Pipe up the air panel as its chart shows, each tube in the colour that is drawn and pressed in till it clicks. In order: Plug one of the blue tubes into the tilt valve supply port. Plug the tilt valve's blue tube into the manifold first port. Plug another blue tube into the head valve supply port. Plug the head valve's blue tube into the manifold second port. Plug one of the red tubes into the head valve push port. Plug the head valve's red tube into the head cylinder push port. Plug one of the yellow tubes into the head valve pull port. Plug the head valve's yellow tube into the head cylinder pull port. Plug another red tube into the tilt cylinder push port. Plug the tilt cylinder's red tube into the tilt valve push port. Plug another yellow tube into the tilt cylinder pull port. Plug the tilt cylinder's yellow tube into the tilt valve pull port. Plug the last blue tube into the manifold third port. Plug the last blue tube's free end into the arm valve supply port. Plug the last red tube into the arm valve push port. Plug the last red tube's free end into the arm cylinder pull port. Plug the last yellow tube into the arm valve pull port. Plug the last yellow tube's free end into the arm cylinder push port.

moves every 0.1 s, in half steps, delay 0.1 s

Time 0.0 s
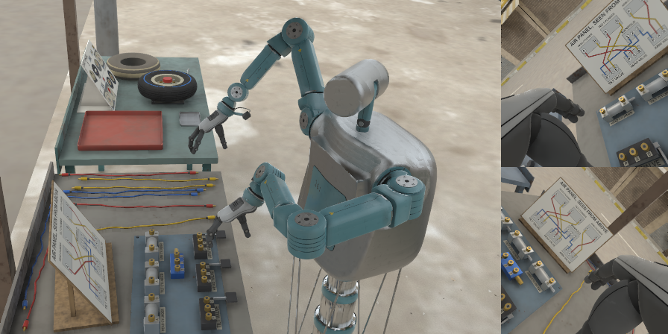C530 R482743704500600500407500463096t515488623i521606624m504606625e552643727 L502756592500600500593500537096t515512623i521394624m504394625e547706531

hold
R500502500
R500504500
R500508500e498508498 L500498500e498504500
R500514500e499512496 Le498508500
R500518500e501518496 Le496510499
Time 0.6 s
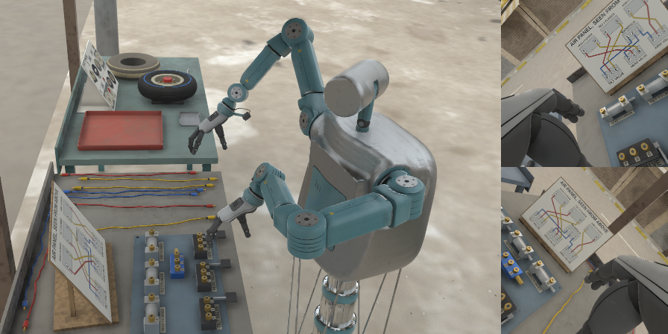C530 R482744704500600500407500463096t515488623i521606624m504606625e551644727 L502756592500600500593500537096t515512623i521394624m504394625e547706531

R500520500e500520498 Le496510499
R500524500e498524498 Le496512499
R500528500e498528498 Le494512499
R500532500e499532496 Le494514499
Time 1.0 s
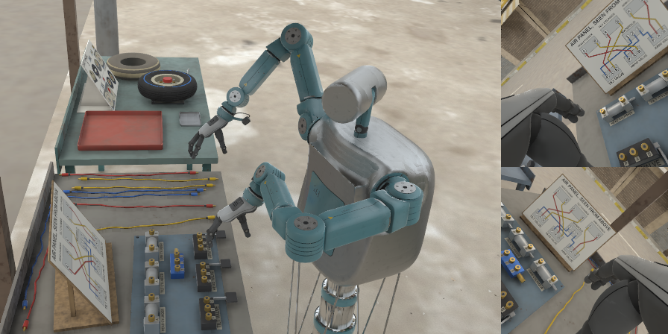C530 R482748704500600500407500463096t515488623i521606624m504606625e551648726 L502756592500600500593500537096t515512623i521394624m504394625e546709531

R500536500e499534496 Le492516498
R500538500e498538498 L500498500e492520500
R500540500e498540498 Le492520500
R500542500e498540498 Le492520500
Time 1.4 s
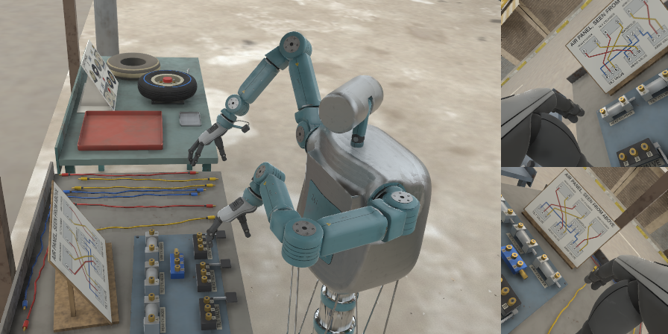C530 R482756704500600500407500463096t515488623i521606624m504606625e551656726 L502756592500600500593500537096t515512623i521394624m504394625e545713531

R500544500e498542498 Le492520500
R500544500e498544500 Le491520502
R500546500e496544499 Le491520502
R500546500e496544499 Le491520502
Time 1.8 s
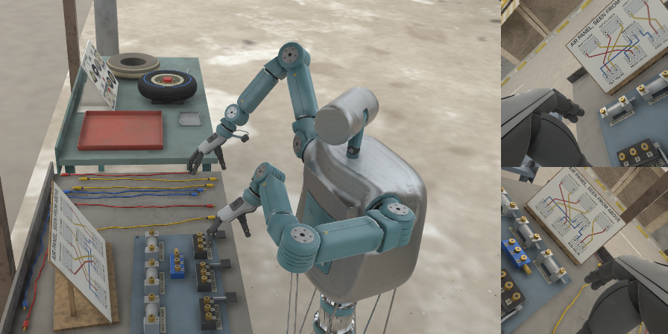C530 R482765704500600500407500463096t515488623i521606624m504606625e551665726 L502756592500600500593500537096t515512623i521394624m504394625e543717531

R498546500e496544499 Le489520502
R500544500e498544500 Le489520502
R500544500e498542500 Le489520502
R500542500e498540498 L500500500e489520502
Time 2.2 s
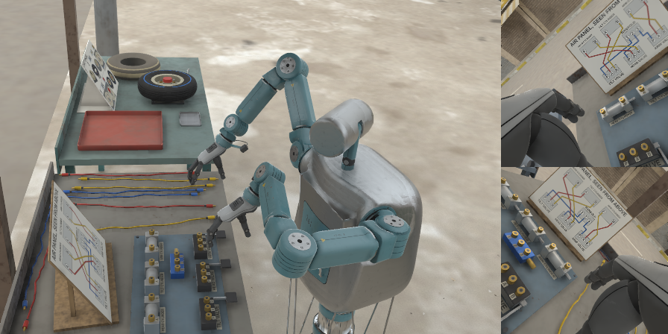C530 R482775704500600500407500463096t515488623i521606624m504606625e550674726 L502756592500600500593500537096t515512623i521394624m504394625e541721531

R500542500e499540496 Le489520504
R500538500e501538494 Le489520504
R500536500e503536493 Le489520504
R500532500e504534491 Le489520504
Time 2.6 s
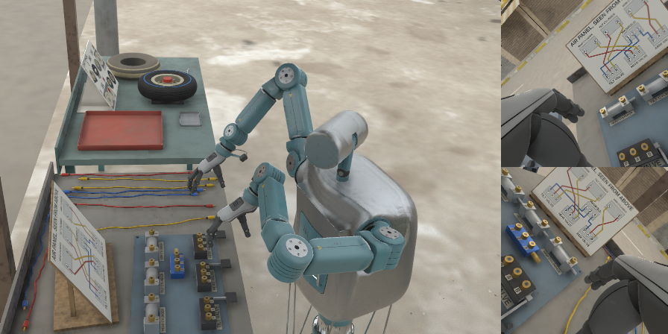C530 R482784704500600500407500463096t515488623i521606624m504606625e550683725 L502756592500600500593500537096t515512623i521394624m504394625e539726532

R500530500e504532489 L500502500e491518504
R500526500e502526492 Le493514503
R500522500e501522496 Le495510503
R502518500e500516498
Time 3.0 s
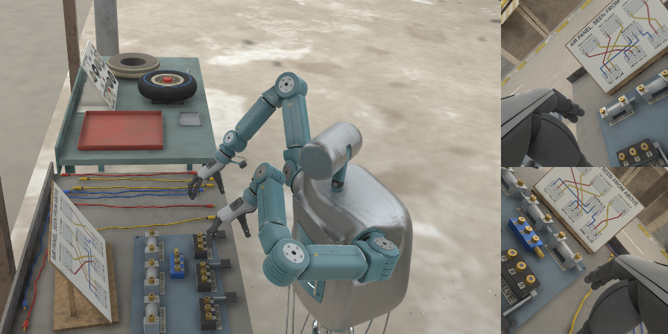C530 R482791704500600500407500463096t515488623i521606624m504606625e550690723 L502756592500600500593500537096t515512623i521394624m504394625e537730533

R502514500e500514498 L500502500
R500510500e498508500
Re498504500
hold
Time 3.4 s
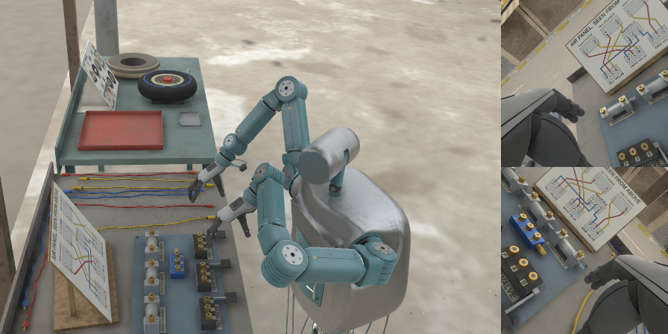C530 R482794704500600500407500463096t515488623i521606624m504606625e551692722 L502756592500600500593500537096t515512623i521394624m504394625e536731533

hold
L500502500
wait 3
L499498494498502498500
L499494485495506495500e508488489
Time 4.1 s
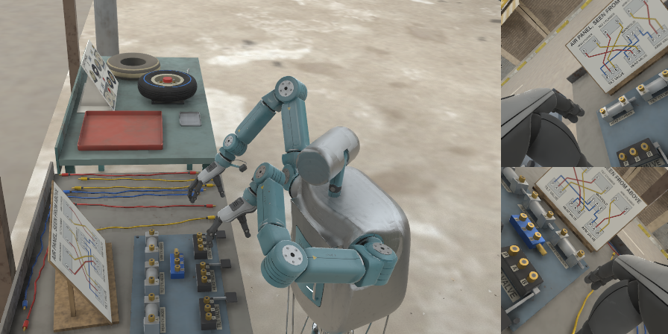C530 R482794704500600500407500463096t515488623i521606624m504606625e551693722 L502756592500600500593500537096t515512623i521394624m504394625e536731533

L501488476491510494500e514482482
L502482468489514492500e516480479
L502476458486518487500e521478476
L504470450485522485500e527476468
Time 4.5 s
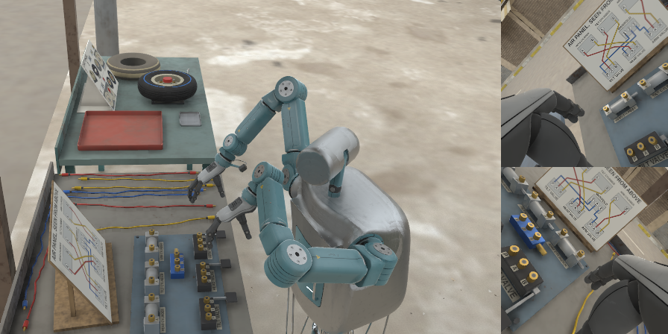C530 R482794704500600500407500463096t515488623i521606624m504606625e551693722 L502754587504600494595498531096t515512623i521394624m504394625e539728530

L507462442485526483500e533468468
L510454437485530483500e540466461
L515448434487534483500e544466462
L520444430489540484500e549470459
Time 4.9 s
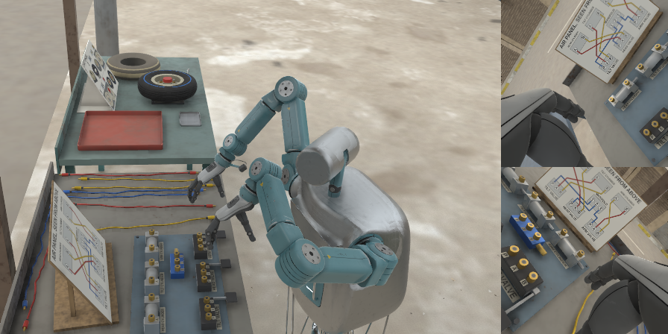C530 R482794704500600500407500463096t515488623i521606624m504606625e551693722 L504746575514597481598488513096t515512623i521394624m504394625e546721523

L524438427491544484500e555468460
L529432424492546488500e559470460
L535430427493550493500e565472462
L538428430494554497500e568472464
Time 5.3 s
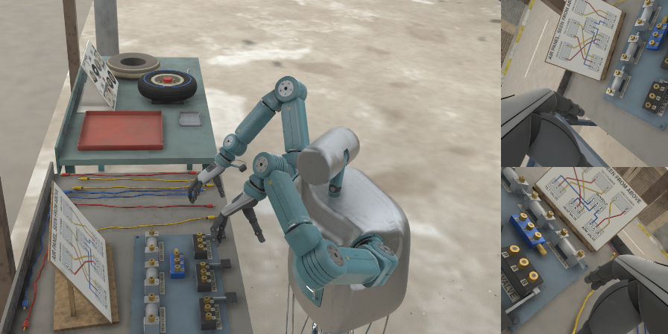C530 R482794704500600500407500463096t515488623i521606624m504606625e550693723 L510733559517594470596478483096t515512623i521394624m504394625e557715514

L540426430496554501500e568478466
L544428433497554506500e567484468
L546432440498554510500e569488471
L546434444499554516500e566492474
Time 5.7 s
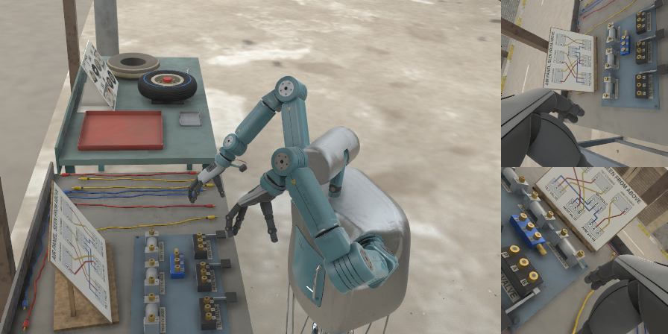C530 R482794704500600500407500463096t515488623i521606624m504606625e551693723 L518717544502593463582478448096t515512623i521394624m504394625e572710506

L545438448498550520500e561498477
L544444453496546522500e557502480
L541450459495542524500e552502484
L537456466495536524500e545504486
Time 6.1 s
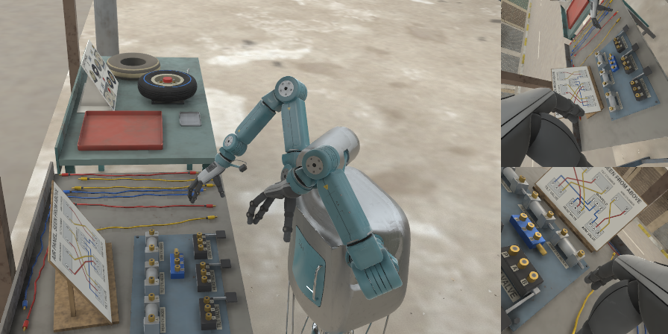C530 R482794704500600500407500463096t515488623i521606624m504606625e551693722 L527703533476591466560487421096t515512623i521394624m504394625e585710501

L534464472496530522500e537506489
L529470477496524520500e530506492
L522476482497518516500e524504494
L512486488498512510500e515502497
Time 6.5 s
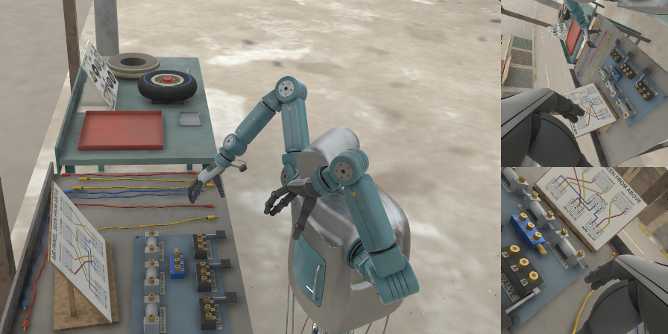C530 R482794704500600500407500463096t515488623i521606624m504606625e551693722 L533695527453584472541493409096t515512623i521394624m504394625e594711499

L505494495
hold
hold
hold
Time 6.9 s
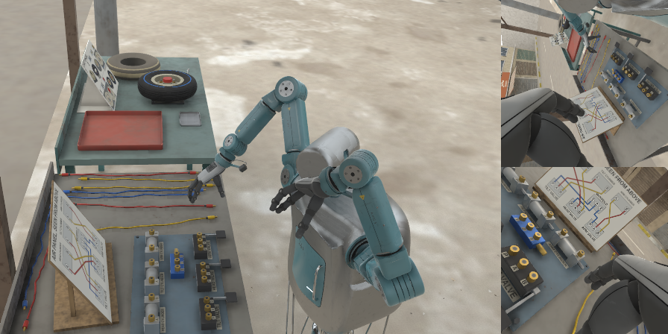C530 R482794704500600500407500463096t515488623i521606624m504606625e551693722 L535693526448582474537494407096t515512623i521394624m504394625e596711498

Ri499500500m500495500
Ri497500500m500471496 L500500500
Ri495500500m501447477
Ri495500500m502448460 L500500500500500502500
Rm502469456
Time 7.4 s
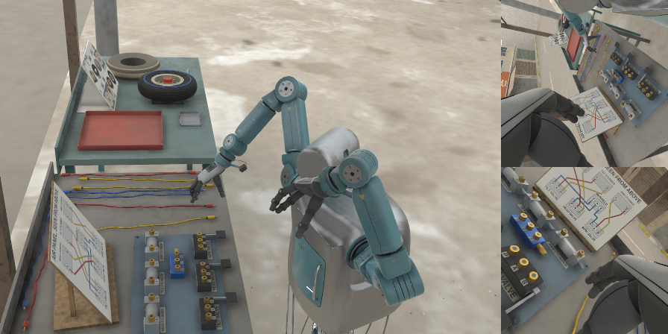C530 R482794704500600500407500463087t515488623i518605624m504575619e551693722 L535693526448582474537494407096t515512623i521394624m504394625e596711499

Rm501489472
hold
Rm500500496
hold
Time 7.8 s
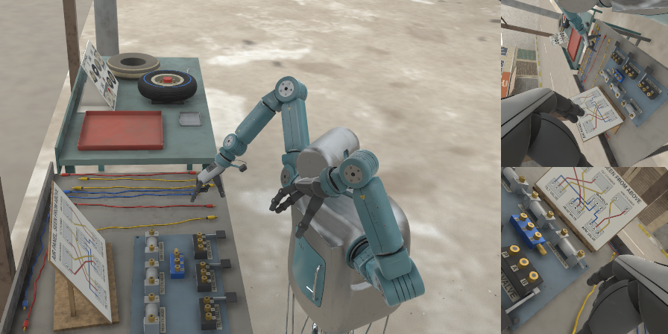C530 R482794704500600500407500463071t515488623i515605624m506543576e551693722 L535693526448581474537494407096t515512623i521394624m504394625e596711498

Rm500500499
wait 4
R498500502
R488500508503500505500
R475500515508498510500
R459500525511496514500
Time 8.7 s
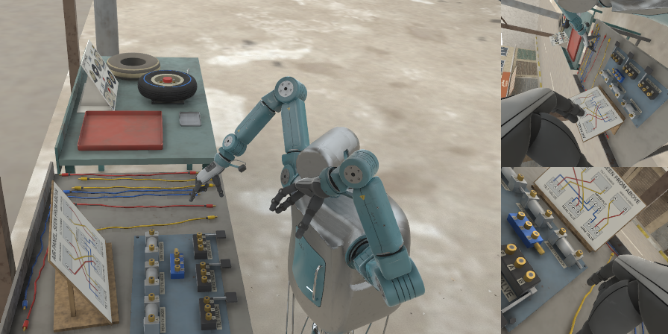C530 R480794705498600502407499462072t515488623i515605624m506544574e550693723 L535693525448581474537494407096t515512623i521394624m504394625e596711498

R444500534517496520500
R430498544522498525500
R419496551525498529500
R409494558530500532500e479556545
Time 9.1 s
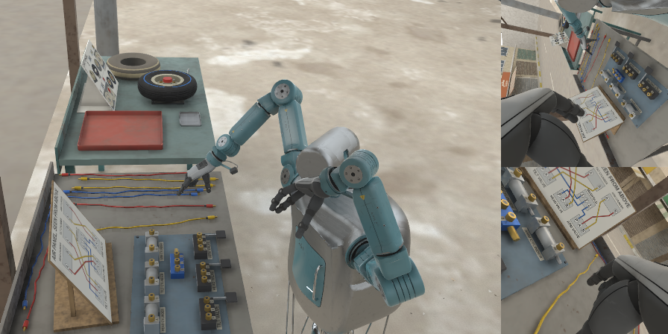C530 R466794714483597514409490459072t515488623i515605624m506544574e548699728 L535693526448581474537494407096t515512623i521394624m504394625e596711498

R401492566534504533500e475566546
R398488574538508534500e471576545
R400486582541514532500e469584543
R406488588543520531500e464594538
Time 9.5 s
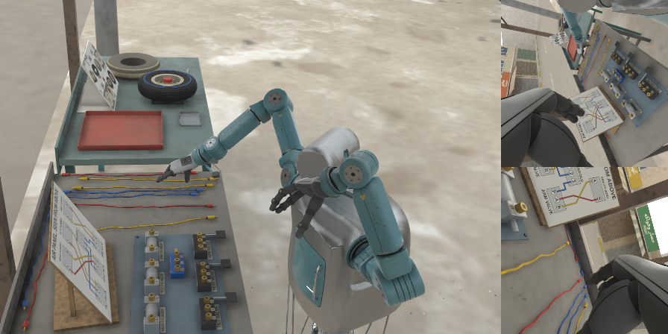C530 R445791729462584539412479458072t515488623i515605624m506544574e542712737 L535693526448581474537494407096t515512623i521394624m504394625e596711498

R417492592544526527500e460600529
R431498593545534521500e457604520
R448506590544540513500e455610512
R467518585540546502500e447610498
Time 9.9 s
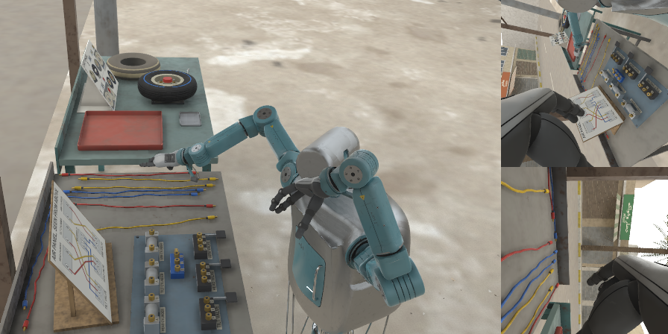C530 R428789750461560570408475470072t515488623i515605624m506544574e534732743 L535693526448581474537494407096t515512623i521394624m504394625e596711498

R492530592541554488500
R530532610541560467500
R561522616536560450500
R582518604524558441500e467544479
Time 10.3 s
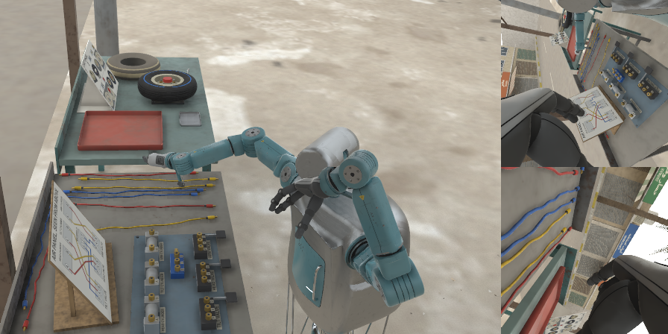C530 R431794772501538592400494504071t515488623i515605624m506544574e524753742 L534693526448581474537494407096t515512623i521394624m504394625e596711498

R574522569502562458500e461542470
R540524526485564501500e449544459
R510528492479566537500e441542450
R496526471482564551500e439532445
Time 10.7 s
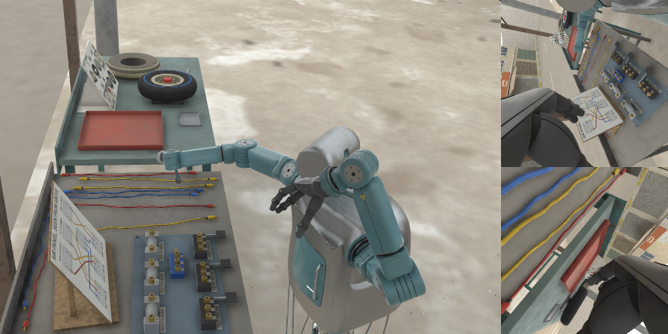C530 R444798784547538580412510547071t515488623i515605624m506544574e516763736 L535693526448581474537494407096t515512623i521394624m504394625e596711498

R492522460486560550500
R493518454490554543500
R493514452491548535500
R493510452493542527500
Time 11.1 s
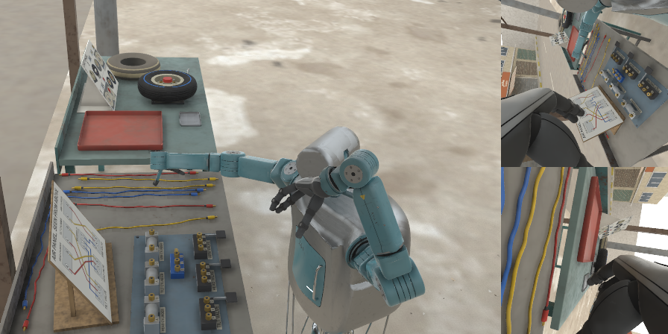C530 R443804774558564551440491579071t515488623i515605624m506544574e504768724 L535693526448581474537494407096t515512623i521394624m504394625e596711498

R494506456496534522500
R495504462497526516500
R497502471498520512500
R498500479498514508500
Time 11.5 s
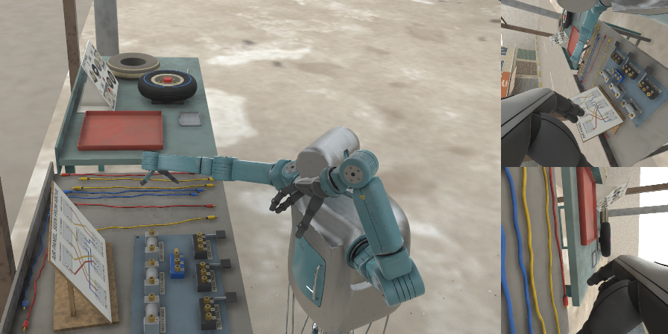C530 R442806765557574535462487591071t515488623i515605624m506544574e497768714 L535693526448581474537494407096t515512623i521394624m504394625e596711498

R500500490499508504500
R500500498
R500500500
hold
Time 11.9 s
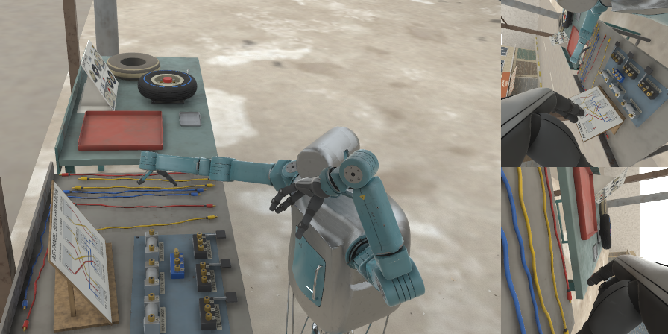C530 R442806763557576531467486593071t515488623i515605624m506544574e495768712 L535693526448581474537494407096t515512623i521394624m504394625e596711498

hold
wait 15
R493496497498494500500t500505502i500489502
R487490493496486501500t500511501i500484500
R481486492494482501500i500485496
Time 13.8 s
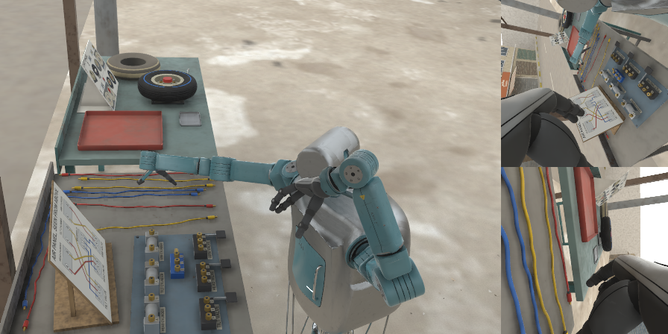C530 R441805762556576532464487592065t515491624i515599625m506544574e495767712 L535693526448581474537494407096t515512623i521394624m504394625e596711498

R479484492492480500500t500511499i500488489
R478484490492482500500t500510495i501488484
R481486492494486499500t500512489i501489488
R489492496496492499500t500512484i501490494
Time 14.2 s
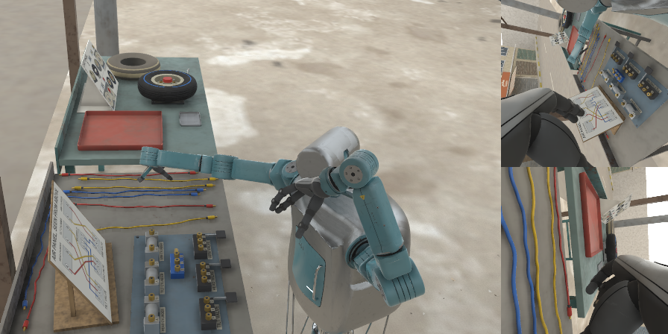C530 R437802760551578536452492587040t516506622i516579611m506544574e496767715 L535693526448581474537494407096t515512623i521394624m504394625e596711498

Rt500510487i501491498
Rt501511492i501494499
Rt501509497i500496499
Rt501504499i500498500
